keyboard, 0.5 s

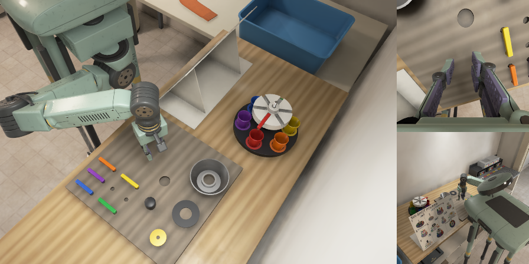R -106 835 450, 0 100 -1, -87 0 -50, 30. Base. Camera 1826, 3 85 53, 100 -4 0

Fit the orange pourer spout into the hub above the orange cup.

> a96 f25 s24 q19
